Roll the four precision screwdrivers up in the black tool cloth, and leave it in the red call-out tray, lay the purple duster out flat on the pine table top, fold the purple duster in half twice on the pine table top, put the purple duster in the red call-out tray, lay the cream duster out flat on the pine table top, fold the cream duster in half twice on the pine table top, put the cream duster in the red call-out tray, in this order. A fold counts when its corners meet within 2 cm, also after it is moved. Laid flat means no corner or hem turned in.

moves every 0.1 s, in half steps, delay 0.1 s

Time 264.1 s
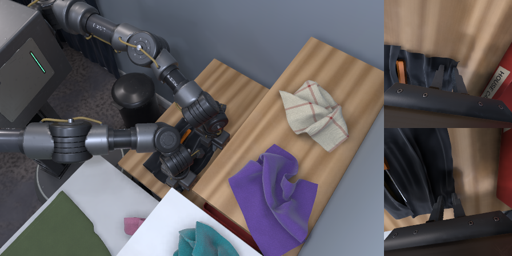C562 R485766336500600500579500438016e421683339 L513766370501600500578499438016e466682410

hold
hold
R500504500500500502496 L500504500502500500496
hold
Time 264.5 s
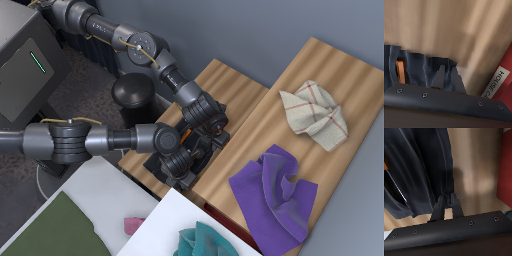C562 R485766336500600500579500438012e421683339 L513766370501600500578499438012e466682410

R500504500500500500500
hold
hold
hold
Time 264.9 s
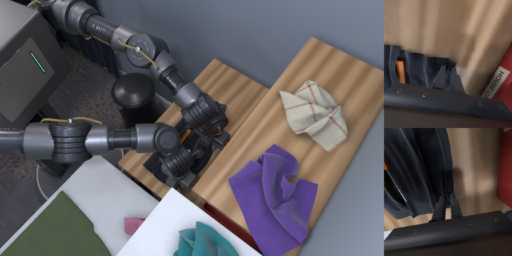C562 R485766336500600500579500438012e421684339 L513766370501600500578500438012e465682409

R500504500500500500497 L500504500500500502497
hold
L500504500500500500500
hold
